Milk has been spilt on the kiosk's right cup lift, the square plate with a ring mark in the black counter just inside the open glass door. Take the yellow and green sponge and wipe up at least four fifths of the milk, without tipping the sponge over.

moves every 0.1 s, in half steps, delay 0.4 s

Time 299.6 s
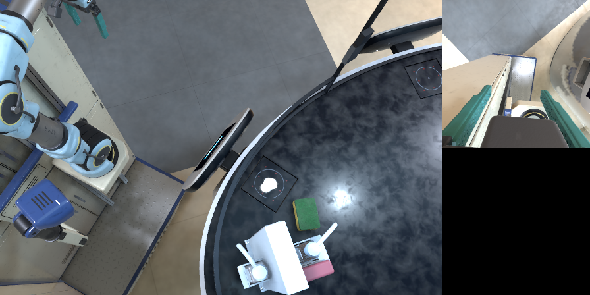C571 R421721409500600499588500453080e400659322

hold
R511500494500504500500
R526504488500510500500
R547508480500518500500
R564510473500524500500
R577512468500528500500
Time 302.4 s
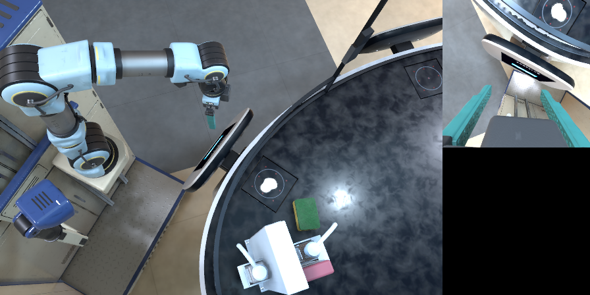C571 R512737350507600498472500404080e420658337

R573520438500534498500
R573524440498534498500
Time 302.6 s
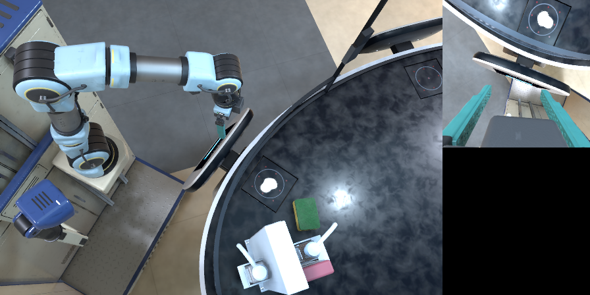C571 R520739343507600497460500408080e427658339

R572524442498536498500
R571528440498536498500
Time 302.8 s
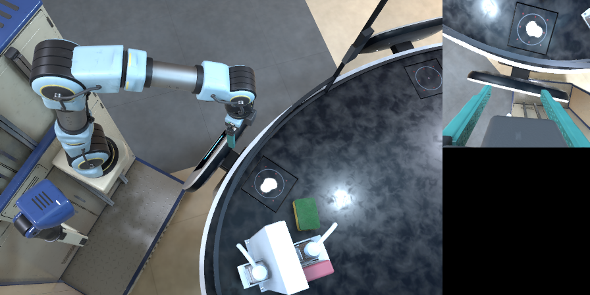C571 R528741336507600496448500414080e435660341

R569530441499534496500
R569532441499534496500
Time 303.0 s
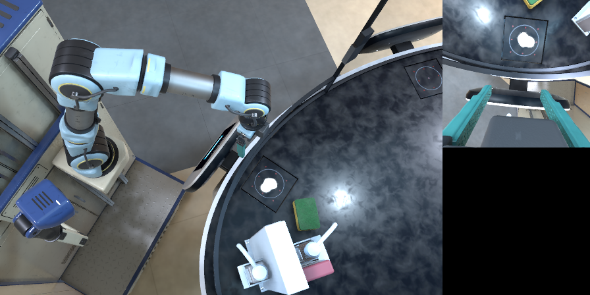C571 R534743331507600495440500420080e439661342

R568534441498536498500
R568538441498536498500
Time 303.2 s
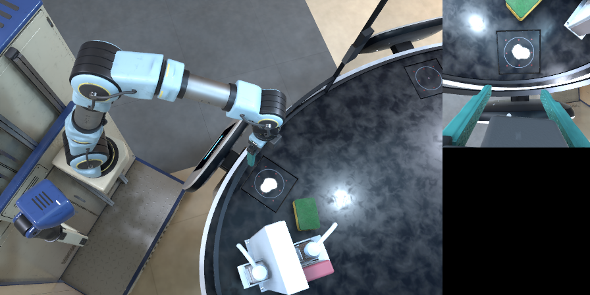C571 R541746325506600493430499429080e448664343

R566540442497534496500
R563540440497534496500
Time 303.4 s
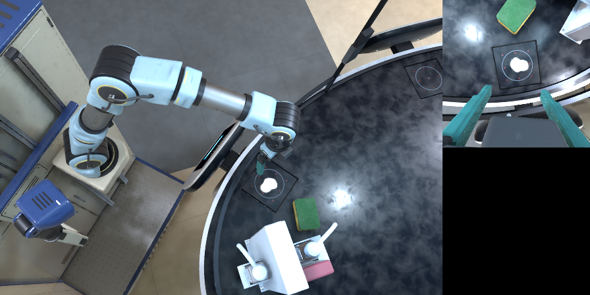C571 R549749319506600492421500438080e456668343

R561540440498534498500
R558538445498532498500
